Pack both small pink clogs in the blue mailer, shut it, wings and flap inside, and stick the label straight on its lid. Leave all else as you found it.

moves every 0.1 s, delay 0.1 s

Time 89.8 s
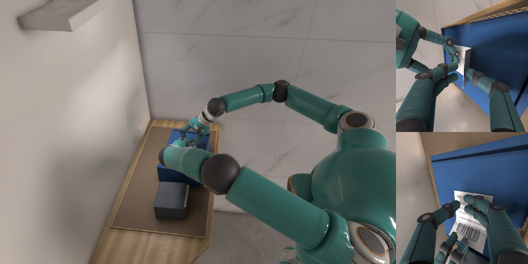C540 R488696466447584511582554483006t500488645i512511647m488511647e588647487 L487693447515561578485579440013t500515645i512485647m488485646e514618349

Lt500501500
Lt500501501
hold
Rm500512505
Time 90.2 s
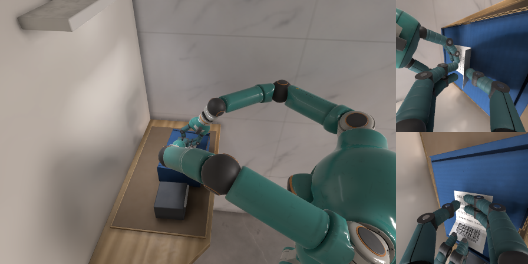C540 R488696466447584511582554483006t500488645i512511647m488511647e588647487 L487693447515561578485579440013t500516645i512485647m488485646e514618349

hold
hold
Rm500512504 L499501499t500501500i500499500m500499500
Ri500510503 L499501496
L498500492
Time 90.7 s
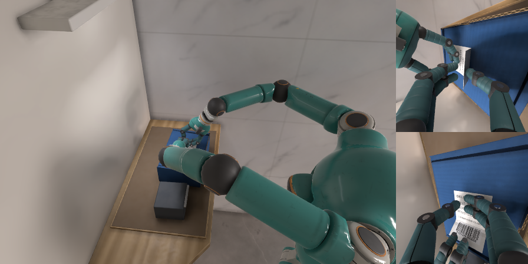C540 R488696466447584511582554483006t500488645i512512647m488511647e588647487 L487693446515561577485579440014t500516646i512485647m488485646e514618349

Rm500512503 L497499489m500499500
L496498484
L495497480499500500500
Ri500509503 L494493475497500500500
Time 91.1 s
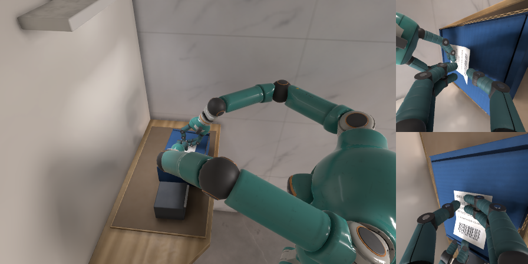C540 R488696466447584511582554483006t500488645i512512647m488511647e588647487 L485692439515562577485579440016t500517646i512484647m488484647e513615343

L494491473495500500500
L495490478495500500500
L496493486496500501500
Rm500512503 L498497494
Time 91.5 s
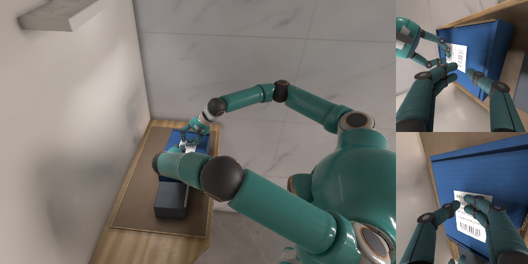C540 R488696466447584511582554483006t500488645i512512647m488511647e588647487 L484688430514566574484575436016t500517646i512484647m488484647e514609339

hold
L499501500
Ri500509503
Rm500512503
hold
Ri500508503 L499500501
hold
Rm500512503 L499501501
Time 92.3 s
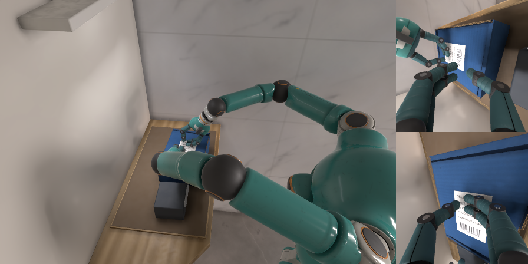C540 R488696466447584511582554483006t500488645i512511647m488511647e588647487 L483688429514567573484574435016t500517646i512484647m488484647e514607338

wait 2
Rm500512503
R500505499
R500499498
R499497490
